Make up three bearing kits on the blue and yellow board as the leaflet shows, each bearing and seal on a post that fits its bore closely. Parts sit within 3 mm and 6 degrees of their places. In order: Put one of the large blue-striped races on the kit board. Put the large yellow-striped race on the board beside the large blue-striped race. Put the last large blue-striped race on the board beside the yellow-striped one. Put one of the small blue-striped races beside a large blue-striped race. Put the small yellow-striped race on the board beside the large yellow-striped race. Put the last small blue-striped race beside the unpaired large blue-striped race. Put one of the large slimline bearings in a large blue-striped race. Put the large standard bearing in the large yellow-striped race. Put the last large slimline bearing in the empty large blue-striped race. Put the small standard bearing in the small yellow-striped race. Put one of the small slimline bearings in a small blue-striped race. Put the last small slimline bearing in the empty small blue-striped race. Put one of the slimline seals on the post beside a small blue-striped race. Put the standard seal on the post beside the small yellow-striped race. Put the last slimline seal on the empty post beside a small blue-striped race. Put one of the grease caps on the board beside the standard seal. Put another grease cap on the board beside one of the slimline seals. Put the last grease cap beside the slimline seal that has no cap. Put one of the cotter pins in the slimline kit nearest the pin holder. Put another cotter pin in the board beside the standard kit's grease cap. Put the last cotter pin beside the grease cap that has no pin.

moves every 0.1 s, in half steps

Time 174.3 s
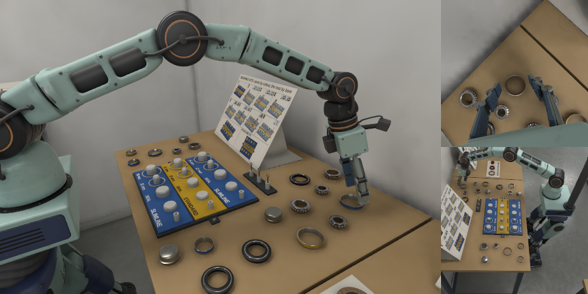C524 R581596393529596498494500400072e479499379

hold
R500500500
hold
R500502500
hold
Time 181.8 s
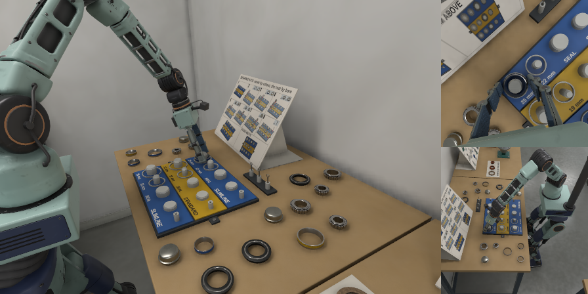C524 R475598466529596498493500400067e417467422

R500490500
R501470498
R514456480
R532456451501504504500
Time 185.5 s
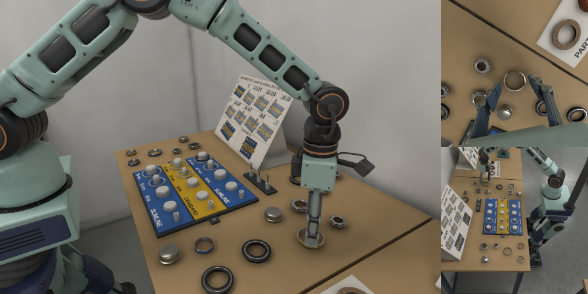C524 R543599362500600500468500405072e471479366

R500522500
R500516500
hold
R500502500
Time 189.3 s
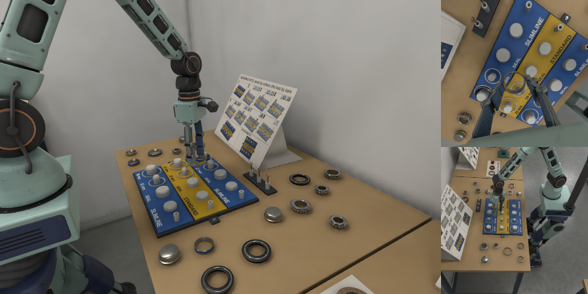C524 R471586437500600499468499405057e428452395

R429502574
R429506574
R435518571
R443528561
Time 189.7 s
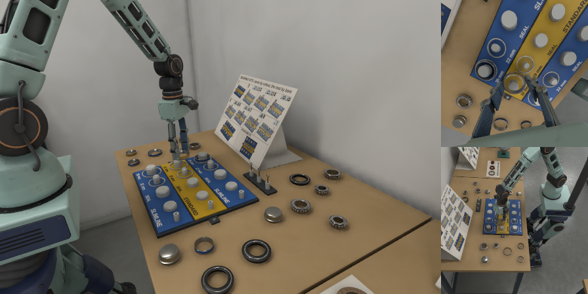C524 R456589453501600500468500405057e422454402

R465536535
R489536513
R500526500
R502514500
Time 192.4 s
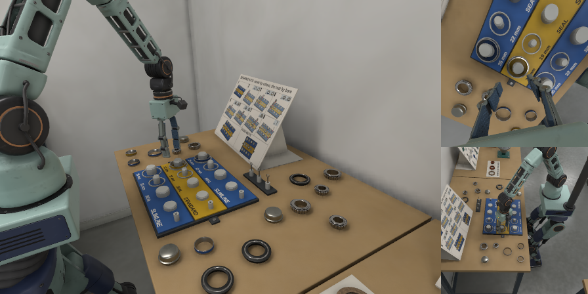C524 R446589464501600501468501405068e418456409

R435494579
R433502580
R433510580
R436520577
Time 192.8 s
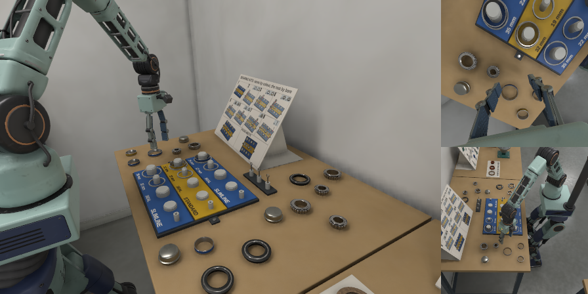C524 R431589481501600500468500405072e411461418

R449530561
R470538536
R487532515
R499518504
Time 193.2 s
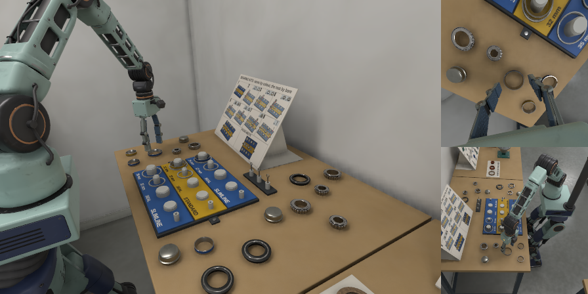C524 R423596490500600500468500405072e408468426

R500508502
hold
hold
hold
hold
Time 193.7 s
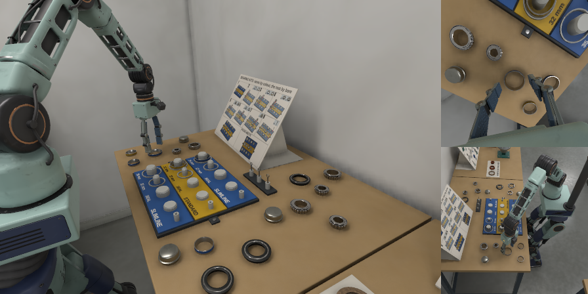C524 R423597491500600500468500405072e409469426

hold
R500510500
R498520500
R499524502
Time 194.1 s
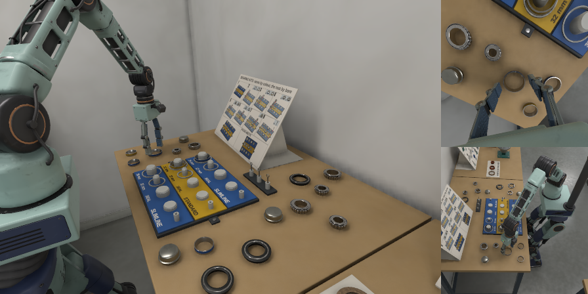C524 R423600491500600500468500405072e409470427

R499520502
R500514500
hold
R500502500
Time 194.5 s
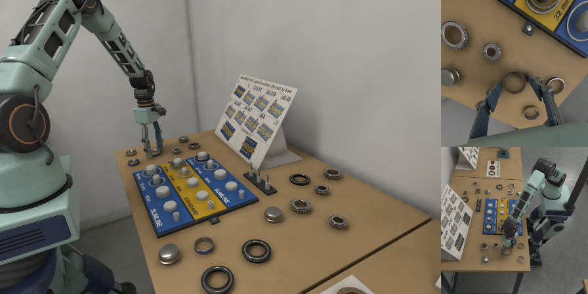C524 R423602491500600500468500405072e409472429

R500500500500500500478
hold
hold
hold
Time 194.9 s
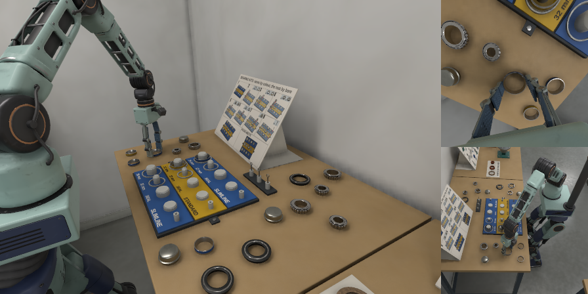C524 R423602491500600500468500405057e409472429

hold
hold
hold
R500500500500500500490
hold
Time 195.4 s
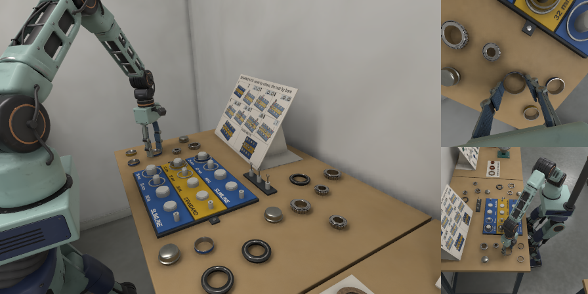C524 R423602491500600500468500405057e409472429

hold
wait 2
R500480500
R501458496
R504440474
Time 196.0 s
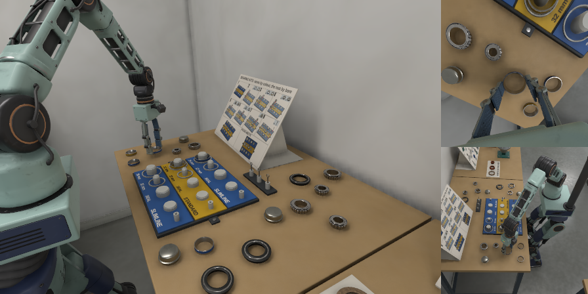C524 R423598491500600500468501405057e409469427

R509434451
R514446429
R517466414
R517486408
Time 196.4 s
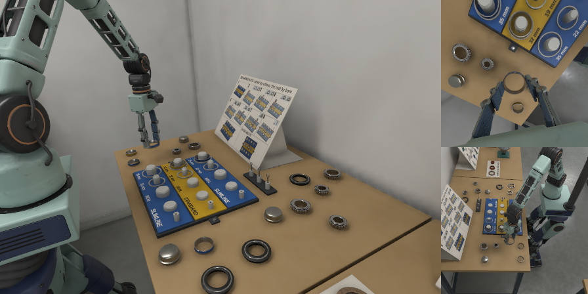C524 R426587476500600501468501405057e408457413

R517494406
R518500403
R519508405
R517520414
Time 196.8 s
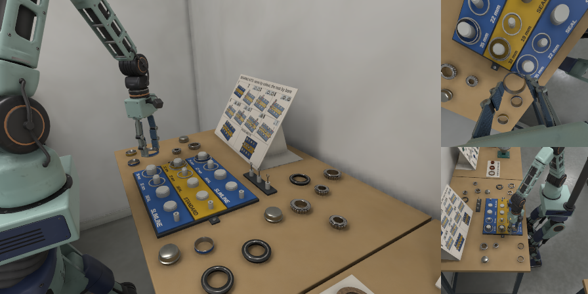C524 R430587455500600501468501405057e409450401

R512528427
R508534455498500500500
R503534485
R500526500498500500500
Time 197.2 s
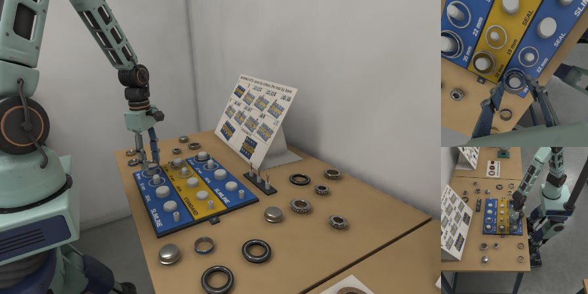C524 R432594445500600500468500405057e412450401

R500514500
R500504500
R500502500
hold
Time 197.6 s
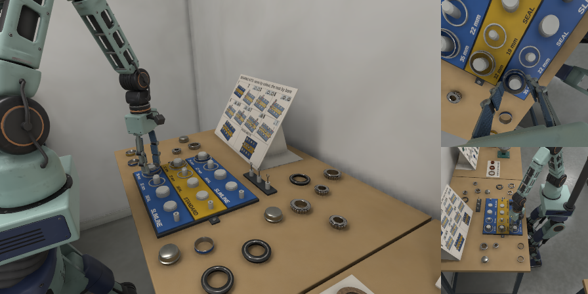C524 R432596445500600500468500405057e412451403

hold
hold
R500504500
R498508499
R498510499
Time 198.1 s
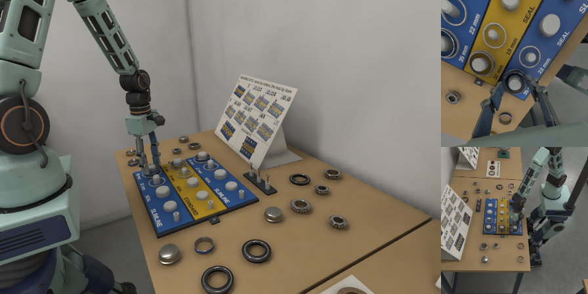C524 R432597445500600500468500405057e413452403

R500512500
R500512500
R500508500
hold
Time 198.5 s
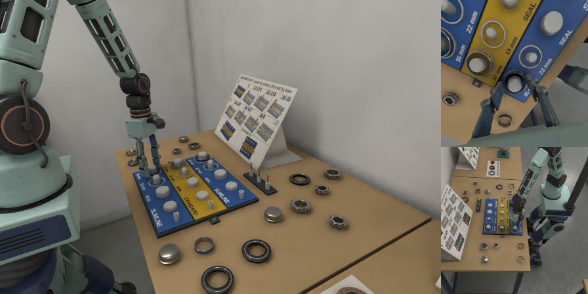C524 R432599445500600500468500405057e413453405

hold
R500504500500500500510
hold
R500502500
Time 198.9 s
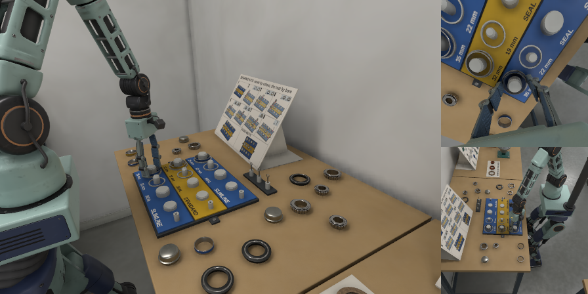C524 R432599445500600501468501405067e413453405

hold
R500486500
R497466503
R484452518
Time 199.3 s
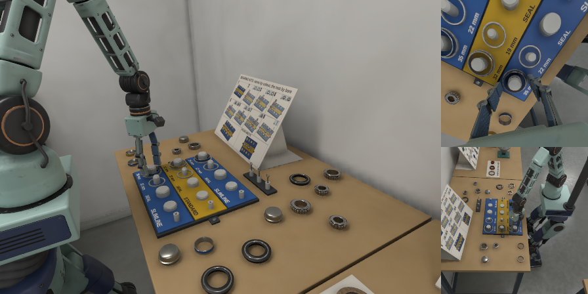C524 R431596445500600500468500405067e412451403

R461452544
R442464565498500500491
R431484574
R428502577
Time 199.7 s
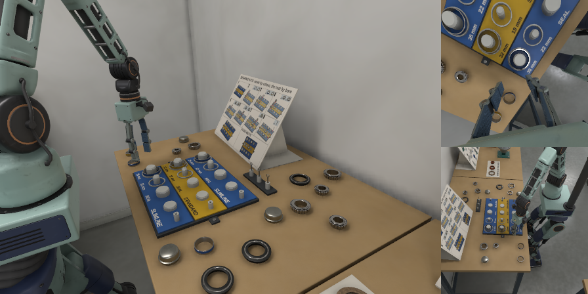C524 R420588457500600500468500405058e405451404

R428516577e481526550
R441528561
R466538537
R487534515
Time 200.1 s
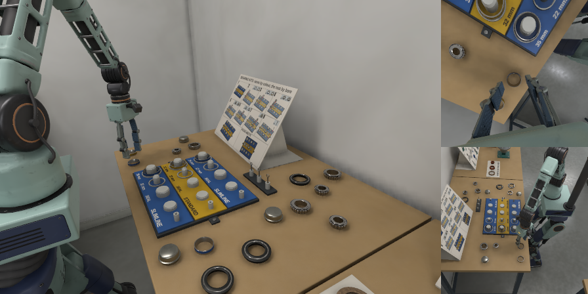C524 R408594470500600499468499405058e401457414

R497520505
R500508500
hold
hold
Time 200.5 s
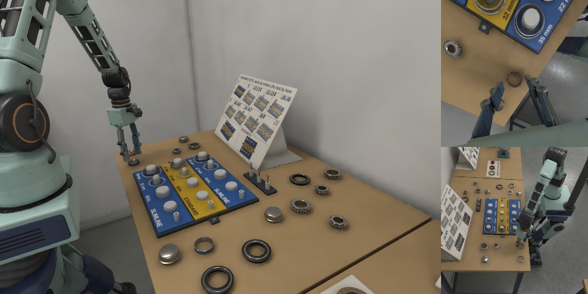C524 R407597471500600500468499405058e401458416

R500500500
hold
hold
R500510500
R500520500
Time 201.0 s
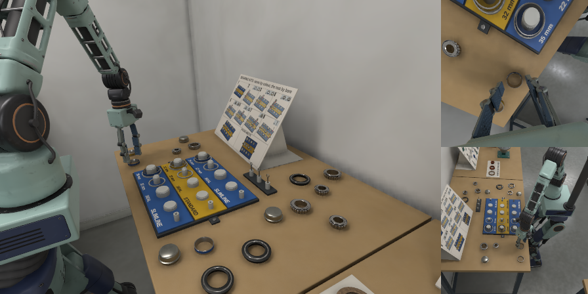C524 R407598471500600500468500405058e402459417

R500524500
R500522500
R500514500
R500506500
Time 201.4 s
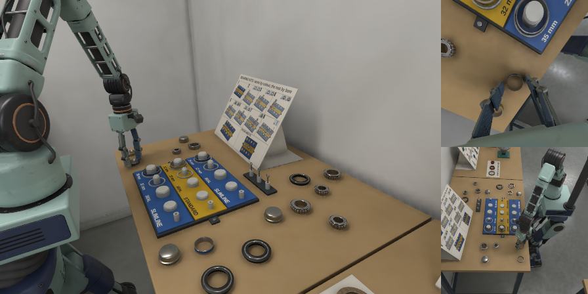C524 R407602471500600500468500405058e402461419

R500502500
hold
R500500500500500500478
hold
hold
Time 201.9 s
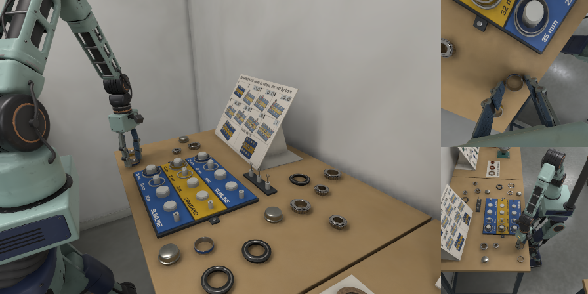C524 R407602471500600500468500405050e402461420

hold
hold
hold
hold
R500500500500500500490
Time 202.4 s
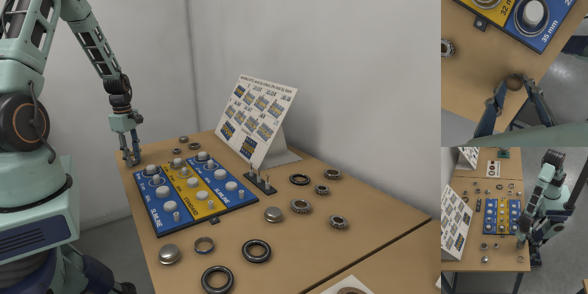C524 R407602471500600500468500405044e402461419

hold
hold
hold
hold
R501478498
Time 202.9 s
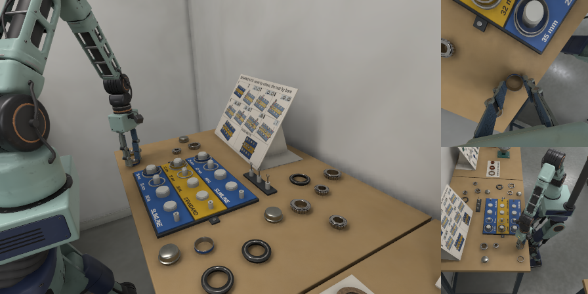C524 R407602471500600500468499405044e402461419

R504452493
R519434475
R536432452
R552450432
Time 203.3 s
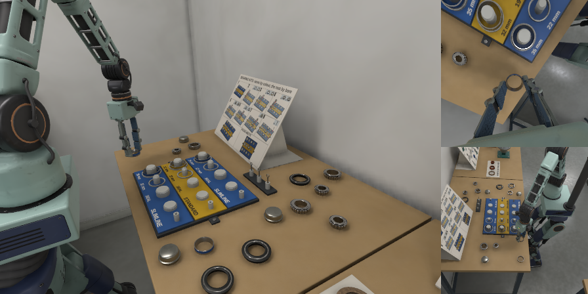C524 R413588463500600501468501405044e403453408

R560472422
R565488417
R565498417
R565504417
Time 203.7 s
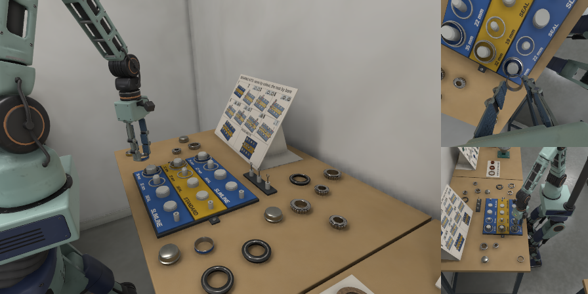C524 R425586448499600500468500405044e407447396

R565508417
R559516420
R553526430
R533536459
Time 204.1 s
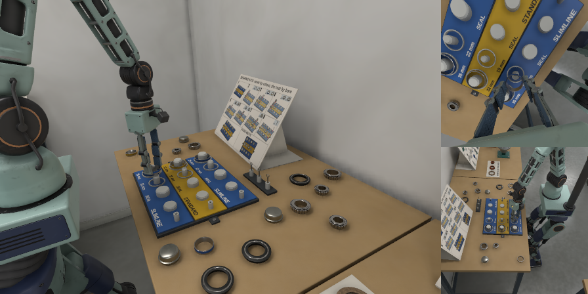C524 R439590429499600500468500405044e412446390

R513538485
R501528498500500498500
R498514500
hold
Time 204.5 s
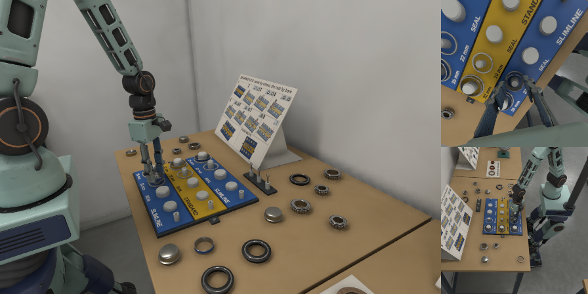C524 R440595428500600500468500405044e416448394

R500502500
hold
hold
hold
R500504500
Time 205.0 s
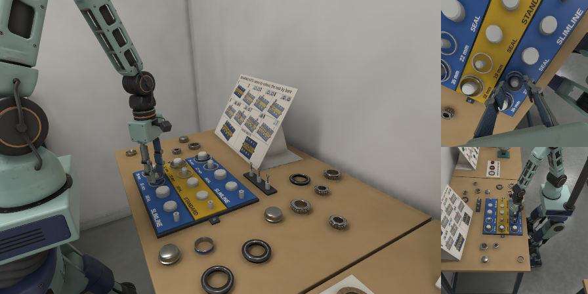C524 R440596428500600500468500405044e416448395

R500506500
R500510500
R500514500
R500512500
